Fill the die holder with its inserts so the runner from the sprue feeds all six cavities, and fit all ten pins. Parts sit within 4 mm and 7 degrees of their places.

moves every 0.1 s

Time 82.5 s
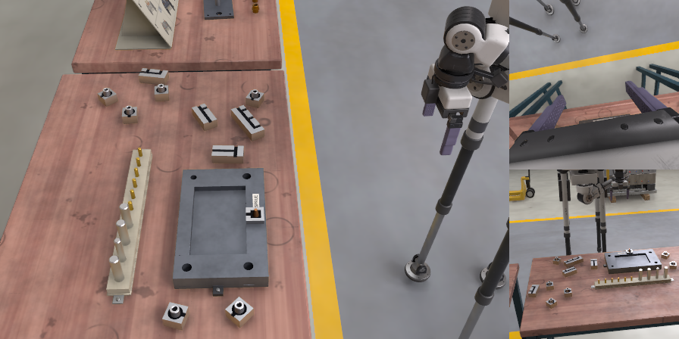C544 R592690474500600500509500400110e674667458

hold
B502498500
B507494500
B514488500
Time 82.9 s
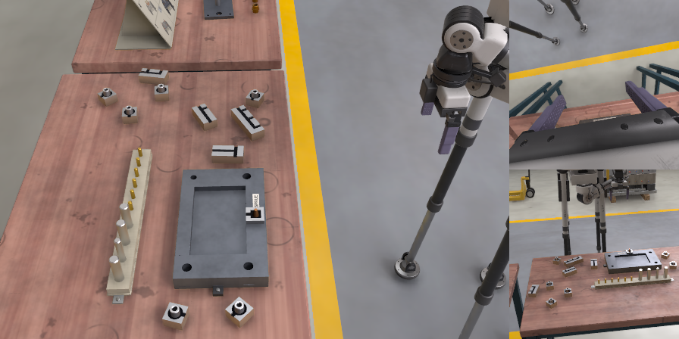C544 R590690475499600500509500400110e673667458

B522482500
B529476500
B536471500
B541466501
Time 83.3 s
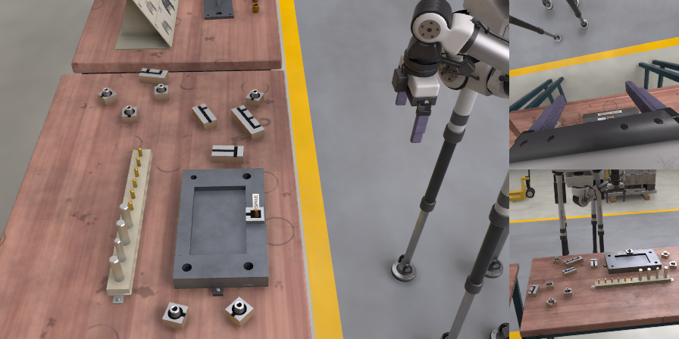C544 R577690484499600500509500400110e661667467

B545462501
B549459500
B551458500
B553457500
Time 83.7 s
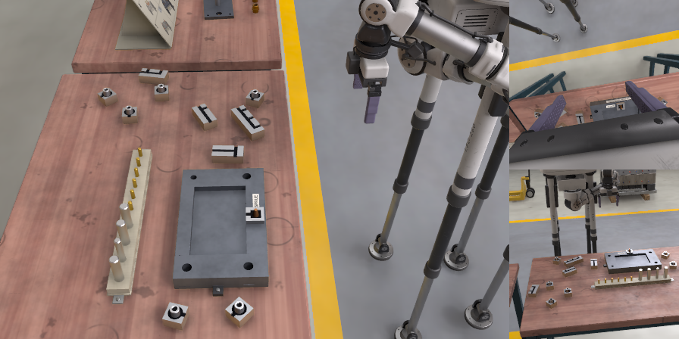C544 R555690499500600500509500400110e640667481

B553456501
B553456501
B550458501
B547461500
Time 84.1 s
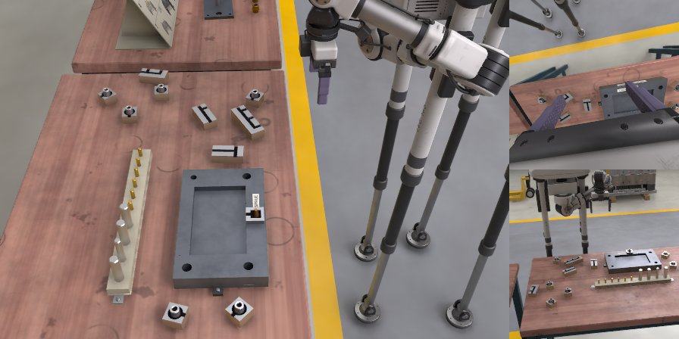C544 R532690515500600500510500400110e617667497

B543464500
B539468500
B534472500
B527478500
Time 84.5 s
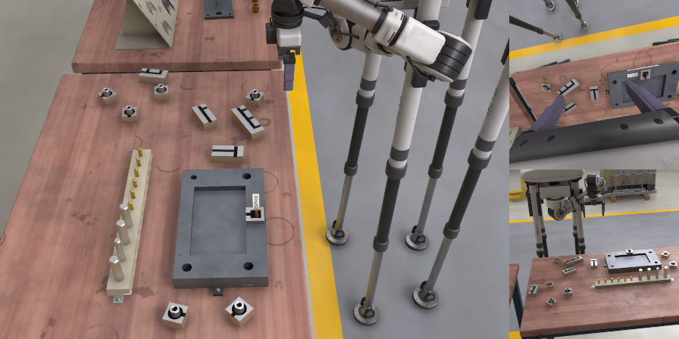C544 R515690526500600500510500400110e599667509

B520483500
B512490500
B505496500
hold
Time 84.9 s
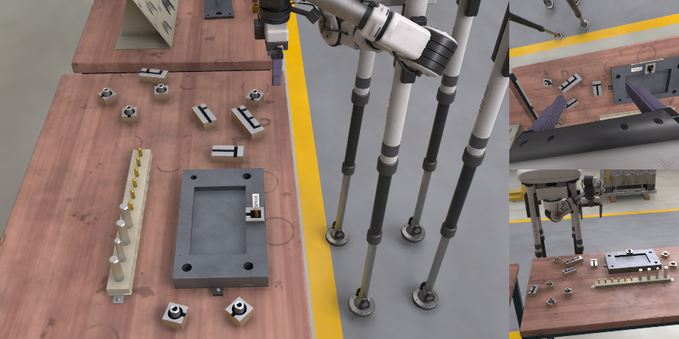C544 R511690529500600500510500400110e593667513

hold
R492500507500498500500e497487503
R482503515500496500500e489480503
R472516523500493500500e478481499
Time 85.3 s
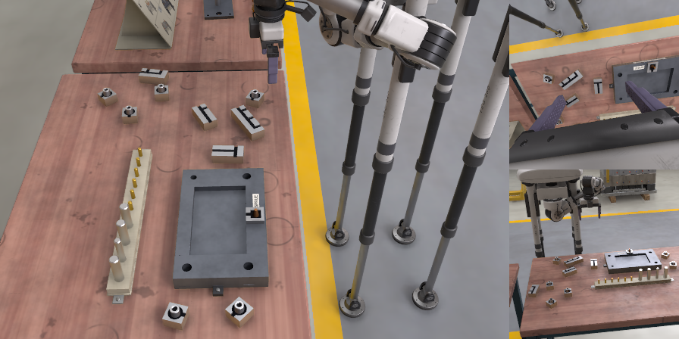C544 R506691533500600500513500401110e591663514

R465531528500491500488
R463543530500490500500
R464548529500491500500
R466551527500491501500e454516484
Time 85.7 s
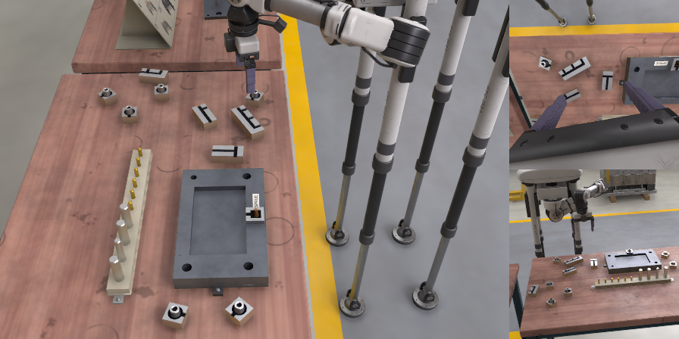C544 R491709545501600500526499404100e577659511

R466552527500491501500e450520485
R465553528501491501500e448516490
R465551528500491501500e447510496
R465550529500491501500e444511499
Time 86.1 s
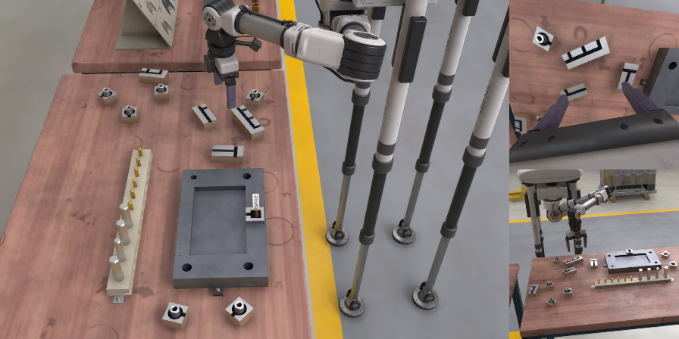C544 R477730556500600500538500408098e555665506

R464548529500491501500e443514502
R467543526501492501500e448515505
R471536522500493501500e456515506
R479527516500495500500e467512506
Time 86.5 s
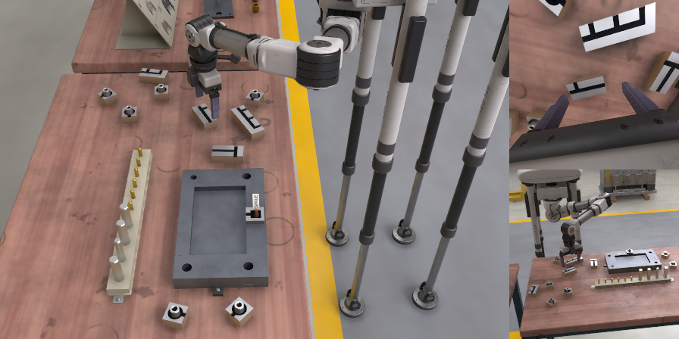C544 R464747566500600500548500412098e534671507

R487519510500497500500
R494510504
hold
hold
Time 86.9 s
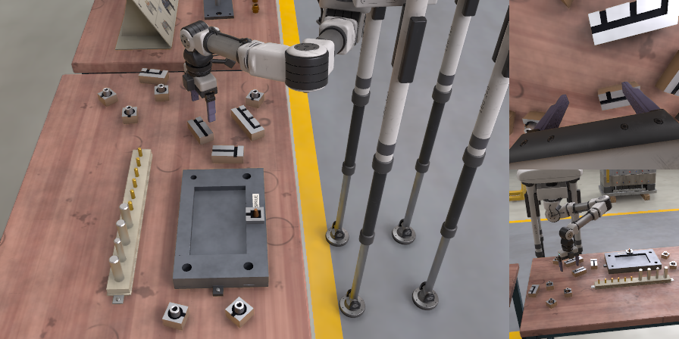C544 R462751568500600500550500413098e528674508

R500500500
hold
hold
R499493492
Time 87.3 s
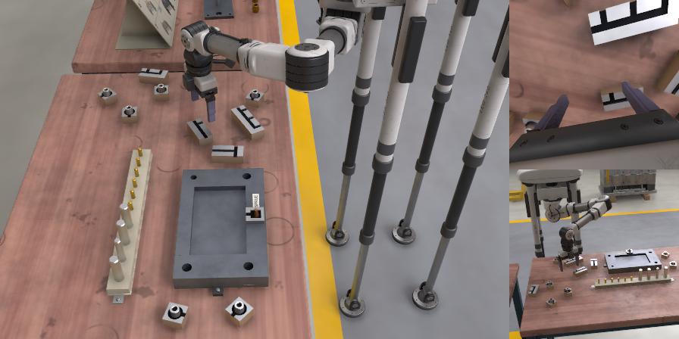C544 R462751568500600500550500413098e528674508

R498488483
R497491471
R496500465500499500500e520502493
R496508470e514504495
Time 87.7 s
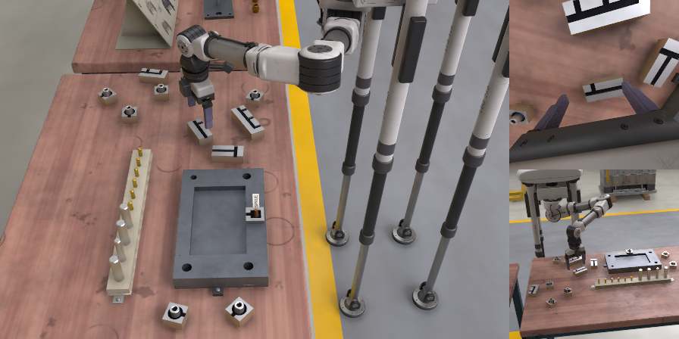C544 R461749556500600500550500414098e535674506

R498511481e509505496
R499508493e503504498
Re501501499
R500500500
hold
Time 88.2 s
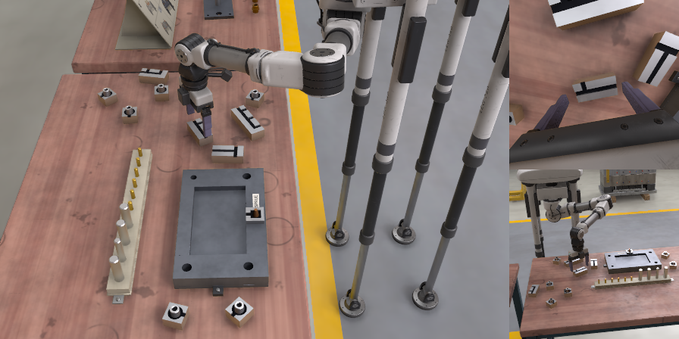C544 R461751553500600500550500414098e536675506

R500501499
R500508498
R500515498
R500516499
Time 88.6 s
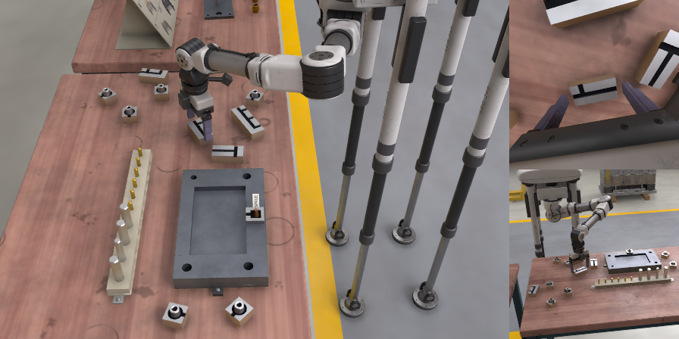C544 R461755552500600500550500414098e536677505

R500513500500500501460
R500507500500500501460
R500503500500500500460
R500501499
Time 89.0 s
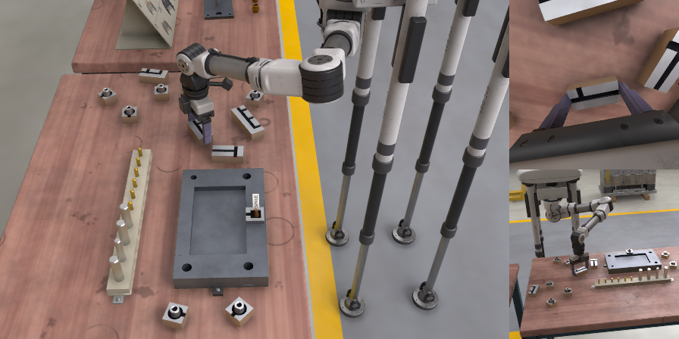C544 R461758552500600500550500414082e536679505

R500501500500500500460
R500501500500500500490
R500501500500500500490
R500501500500500500490
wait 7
R500489500e502491501
R502477496500501500500e506485502
R507468479500504500500e523484498
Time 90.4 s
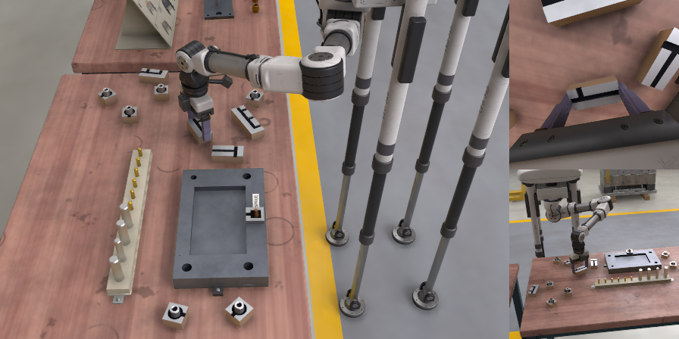C544 R461754551500600500550500413082e537676505

R514467459500506500500e536489496
R518474443500508500500e545494495
R520483438500510500500e546498496
R520488436500510500500e542501498
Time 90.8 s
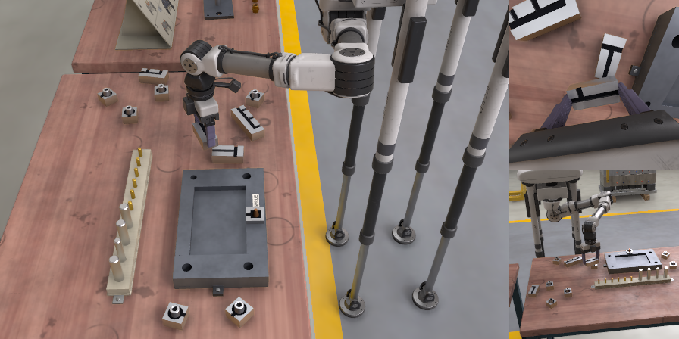C544 R468745531500600500540500408082e554674504

R520489436500510501500e537502500
R520489436499510501500e532502501
R521489436499510500500e527503501
R521489436499510500500e522502502
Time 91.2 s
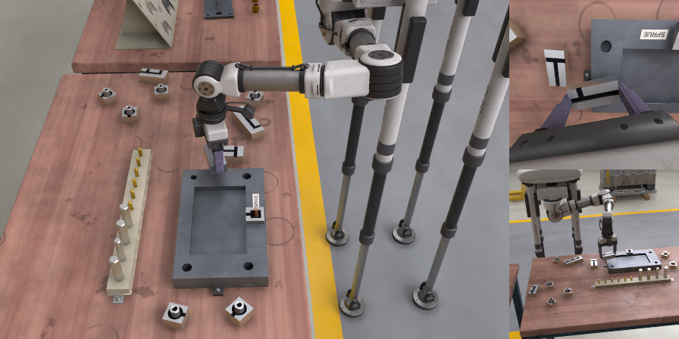C544 R477741504500600500526500404082e567675504

R520491435500510500500e518503502
R520492435500510500500e512505501
R520494437500510500500e507506500
R518500444499509500500e502507499
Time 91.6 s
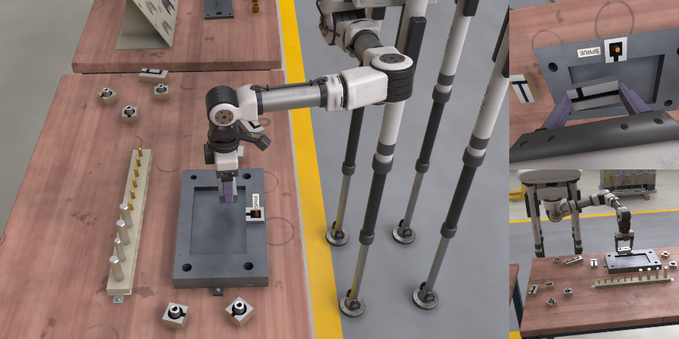C544 R485739481500600500514500401082e573677504

R515505454499507500500e499509498
R508510470499505500500e497508498
R504512484e497507498
R500508495e498504499
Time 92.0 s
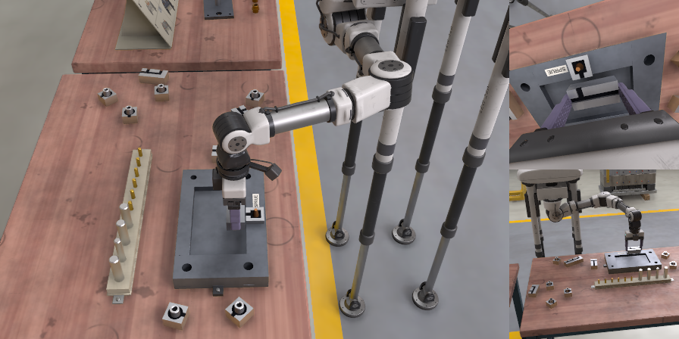C544 R490743464500600500505500400082e572681503

Re500501500
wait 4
R500497501
hold
hold
hold
R500498500
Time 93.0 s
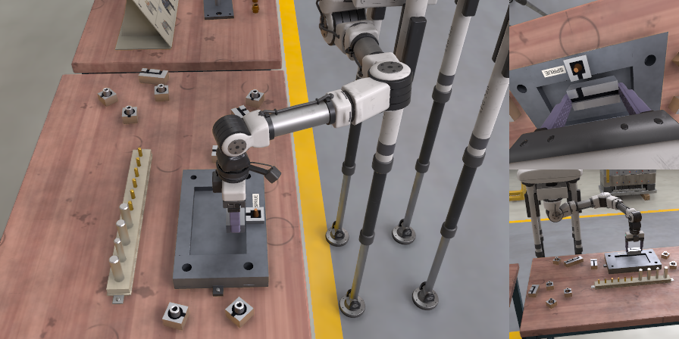C544 R490744464500600499505499400082e572682503

R500500500
R500503501
R501504501
R501503500
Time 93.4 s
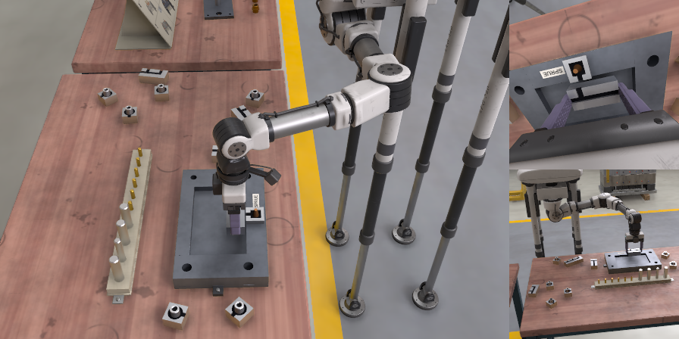C544 R490746464501600499505499400082e572683503

R500503500
R500503500
R500503500
R500503500
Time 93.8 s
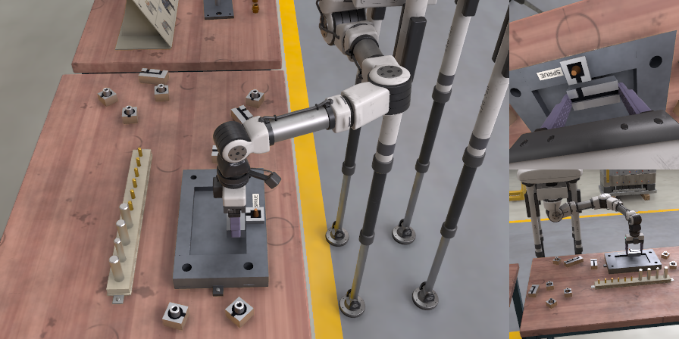C544 R490748464500600499505499400082e572684503

R500504500
R501504501
R501503501e500499500
R502503500e500499500
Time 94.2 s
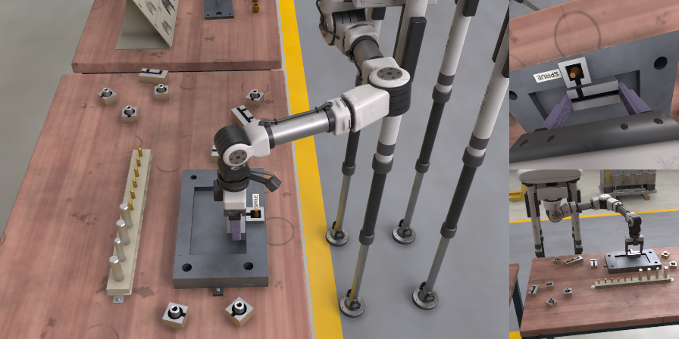C544 R490751464500600499505499400082e572685503

R501503500e501502500
R501503500e501502500
R501502500e501501500
hold
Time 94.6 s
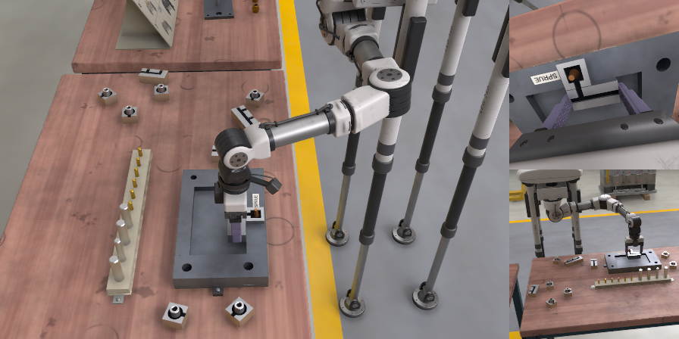C544 R491752464500600499505499400082e573686503

hold
hold
R500501500500501500510
R500500500500501500508
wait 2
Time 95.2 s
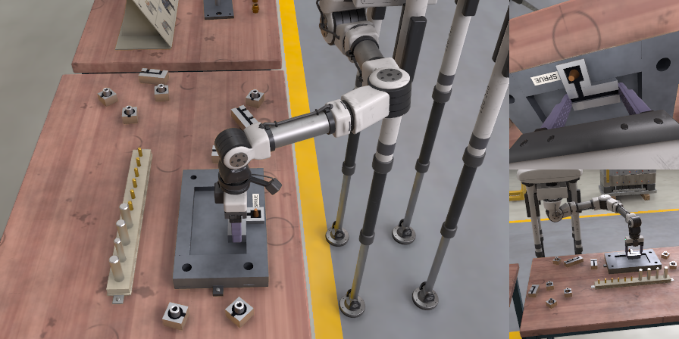C544 R491752464501600499504499400082e573686503

hold
hold
hold
hold
R500488500
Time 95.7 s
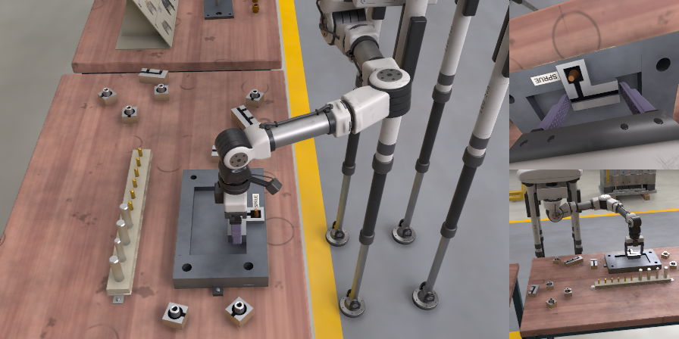C544 R491752464501600500504499400090e573686503

R498477503500499500500
R487473518500497500500e494484501
R474478535500495500460e488482501
R464486547500493500460e481486500
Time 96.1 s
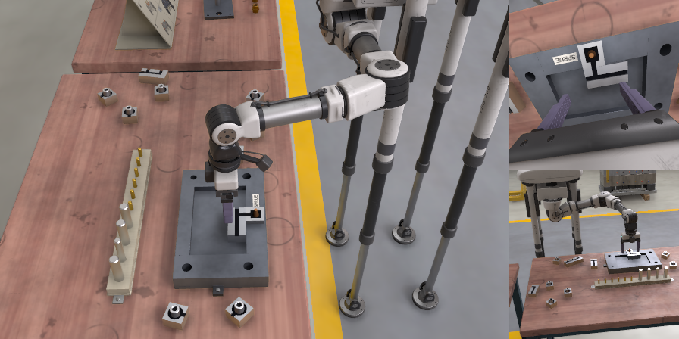C544 R486743471500600499508499400090e570680503

R460495551500492500460e476492499
R459500553500491500500e469497498
R459501553501491500500e466497499
R459501553501492500460e463496501
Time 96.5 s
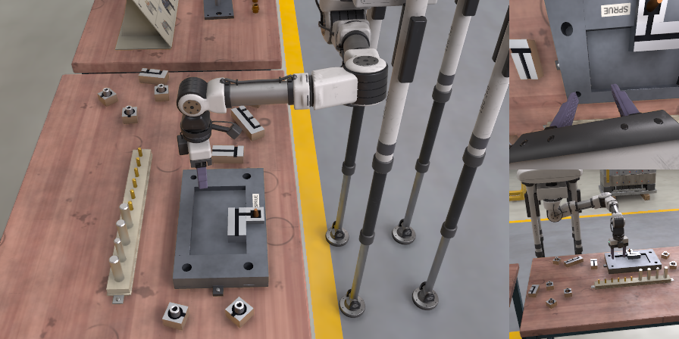C544 R466742495500600499522499402054e559678503

R459501552500492500500
R459500553500491500500
R459500553500491500500e456498507
R459501553500492500500e454497510
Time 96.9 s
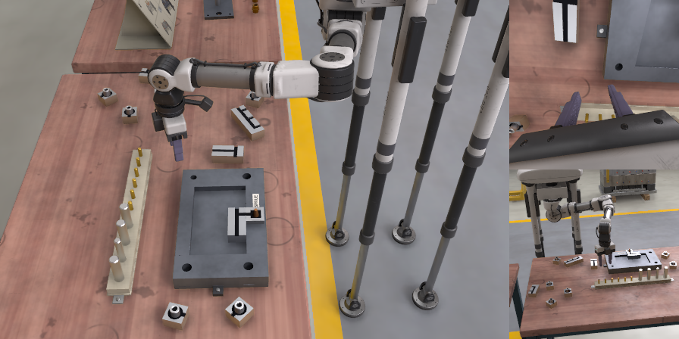C544 R449742516501600499533499406050e541677504

R459501552500492500500e452498513
R458501553501492501500e452500516
R459501553501491501500e452501519
R459500553500491500500e452501523
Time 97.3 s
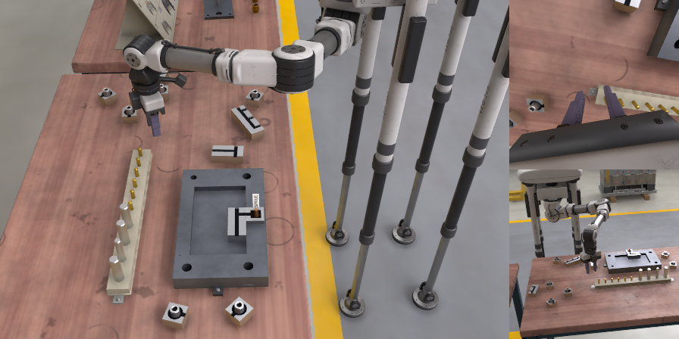C544 R432742538500600499545499411036e521676511

R459500552500492500500e451502527
R458501552500492501500e452502531
R458501552500492501500e453503535
R459500553500492501500e455504538
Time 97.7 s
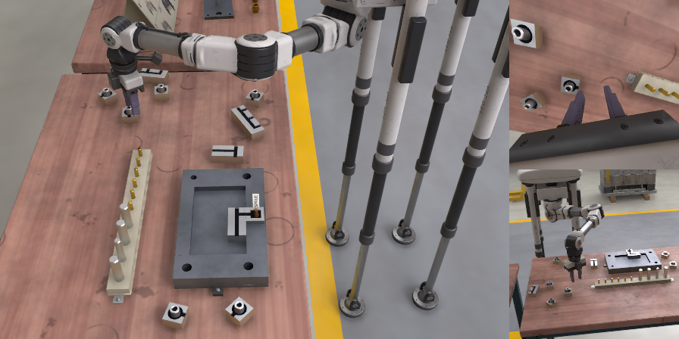C544 R414743559500600499555499416036e500677523

R459501553500491500500e456506543
R459501552500491500500e459506547
R460502551500492501500e461509550
R464504546500493501500e467510549
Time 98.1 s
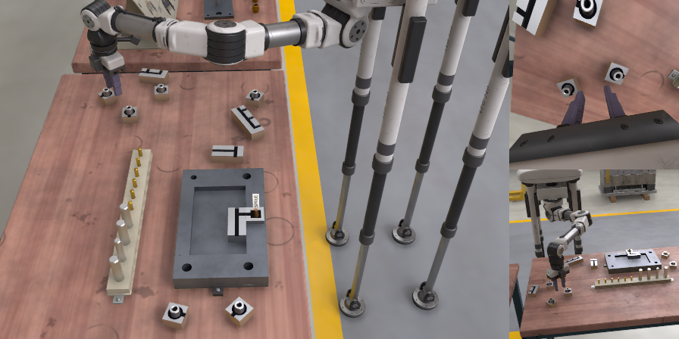C544 R399743578500600499564499423036e482680542

R470507538500494501500e474509544
R479510526500496501500
R487511515500498501500
R494508506
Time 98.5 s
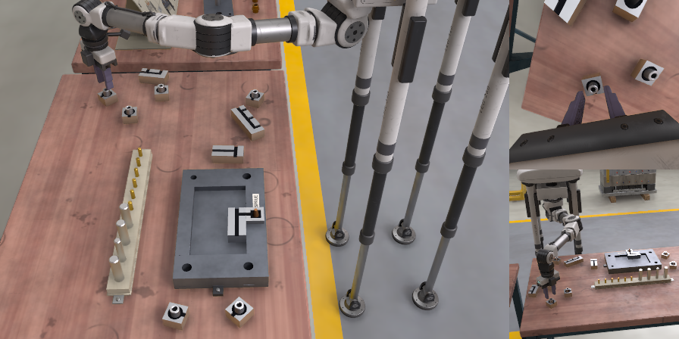C544 R390747591500600499568499427036e474684557

hold
R500500500500500500500
hold
hold
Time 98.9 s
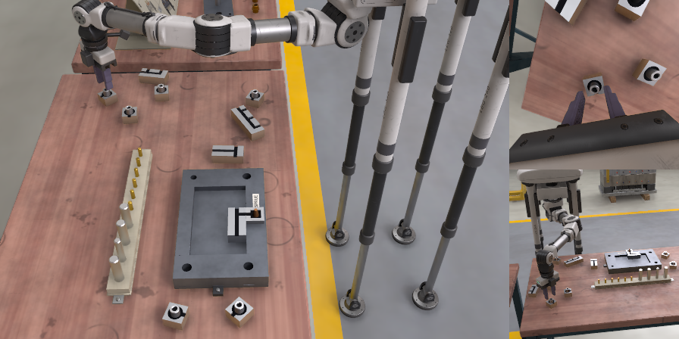C544 R389747591500600499569499427036e474684557

R499507500
R499513500
R500515500
R500512500500500500464
